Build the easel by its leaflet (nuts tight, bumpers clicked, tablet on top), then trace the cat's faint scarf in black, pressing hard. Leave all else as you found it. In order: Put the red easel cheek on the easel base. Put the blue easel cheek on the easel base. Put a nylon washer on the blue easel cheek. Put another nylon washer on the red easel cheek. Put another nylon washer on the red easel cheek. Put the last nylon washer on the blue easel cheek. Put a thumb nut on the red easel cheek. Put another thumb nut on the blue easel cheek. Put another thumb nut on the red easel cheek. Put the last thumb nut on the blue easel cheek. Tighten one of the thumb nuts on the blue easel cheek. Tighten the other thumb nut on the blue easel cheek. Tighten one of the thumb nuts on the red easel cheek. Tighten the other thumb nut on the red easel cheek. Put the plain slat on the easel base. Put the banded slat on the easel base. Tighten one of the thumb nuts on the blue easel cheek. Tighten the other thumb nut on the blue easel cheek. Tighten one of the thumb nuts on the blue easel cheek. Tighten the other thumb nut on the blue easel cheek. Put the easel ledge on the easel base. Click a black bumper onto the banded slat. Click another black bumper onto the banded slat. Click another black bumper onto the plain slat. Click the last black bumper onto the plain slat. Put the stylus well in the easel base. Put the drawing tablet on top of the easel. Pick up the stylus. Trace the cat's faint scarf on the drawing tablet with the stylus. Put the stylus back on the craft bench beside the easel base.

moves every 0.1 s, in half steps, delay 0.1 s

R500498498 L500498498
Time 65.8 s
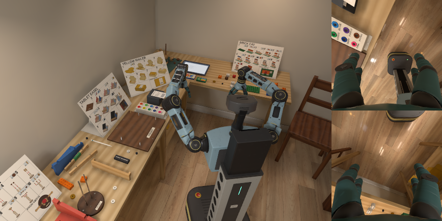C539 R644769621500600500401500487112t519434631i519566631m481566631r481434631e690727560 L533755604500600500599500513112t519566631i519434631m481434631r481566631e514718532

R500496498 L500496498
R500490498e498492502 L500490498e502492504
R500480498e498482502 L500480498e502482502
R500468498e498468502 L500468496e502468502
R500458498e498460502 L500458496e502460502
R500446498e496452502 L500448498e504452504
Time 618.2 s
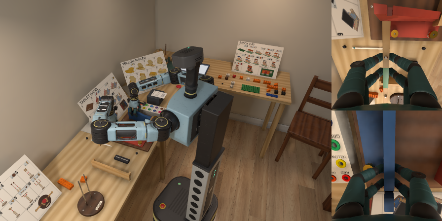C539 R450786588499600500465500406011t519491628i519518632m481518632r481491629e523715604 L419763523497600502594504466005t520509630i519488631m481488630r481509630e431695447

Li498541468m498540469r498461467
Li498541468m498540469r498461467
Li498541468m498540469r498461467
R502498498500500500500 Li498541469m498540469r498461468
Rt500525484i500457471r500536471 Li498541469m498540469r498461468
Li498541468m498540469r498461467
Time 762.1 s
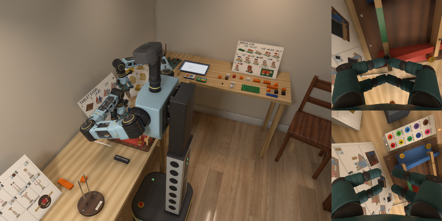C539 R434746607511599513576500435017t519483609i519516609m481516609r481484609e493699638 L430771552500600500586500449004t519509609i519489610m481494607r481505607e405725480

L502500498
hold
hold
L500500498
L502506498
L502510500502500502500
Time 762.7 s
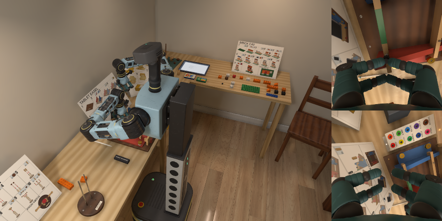C539 R434746607511599513576500435017t519483609i519516609m481516609r481484609e493699638 L431772552500600500586500449004t519509609i519489610m481494607r481505607e406726480

L504512500
L502512500
L502514498
L502514498
L502514498
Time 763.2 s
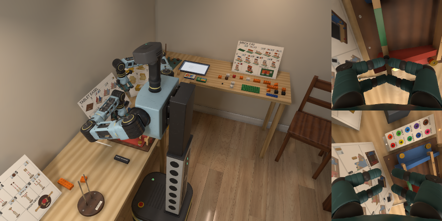C539 R434746607511599513576500435017t519483609i519516609m481516609r481484609e493699638 L431775553500600501586501449004t519509609i519489610m481494607r481505607e406727480

hold
hold
hold
hold
L500504498
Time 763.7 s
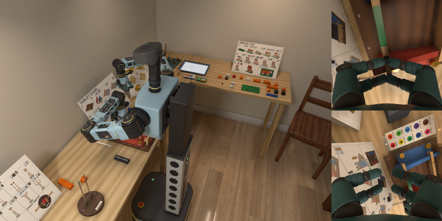C539 R434746607511599513576500435017t519483609i519516609m481516609r481484609e493699638 L431776552500600501586501449004t519509609i519489610m481494607r481505607e406728480

L500508498
L502510498
L502512498
L502514498
L502514500
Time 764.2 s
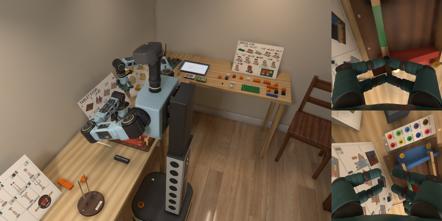C539 R434746607511599513576500435017t519483609i519516609m481516609r481484609e493699638 L431777552500600502586501449004t519509608i519489609m481494607r481505607e406728479

L502512500
L502512500
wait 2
L502504500t500497499i500506497m500503498r500497498
L502498500t500500501i500500501m500500499r500500499
L502494500t500502500i500498500m500498500r500502500
L502490500t500505500i500495500m500496500r500504500
